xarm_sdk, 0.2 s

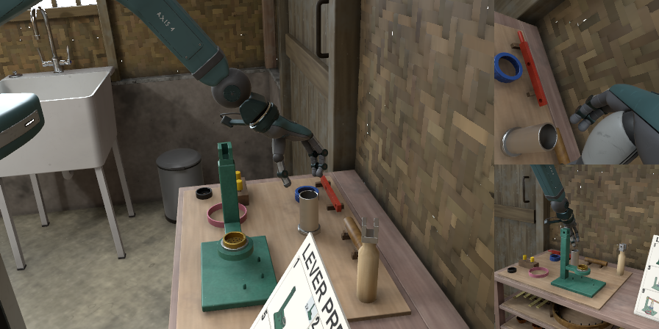R 714 144 150, 22 -26 -94, 81 59 3, 58, tips 15 10 125, 23 84 126, 6 83 125. Base. Camera 761 -727 584, -16 89 -42, 99 15 -7
arm.set_servo_cartesian([714.4, 144.3, 149.8, 178.2, 19.6, 125.4])
arm.set_gripper_position(513)
arm.move_thumb(15.3, 10.5, 124.6)
arm.move_index(23.4, 83.7, 125.7)
arm.move_middle(6.3, 83.2, 125.4)
base.move(0.0, 0.0, 0.0)

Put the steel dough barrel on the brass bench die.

arm.set_servo_cartesian([717.1, 161.6, 140.0, 179.5, 22.9, 131.3])
arm.move_thumb(15.4, 10.2, 124.6)
arm.move_index(23.5, 83.6, 125.8)
arm.move_middle(6.3, 83.0, 125.4)
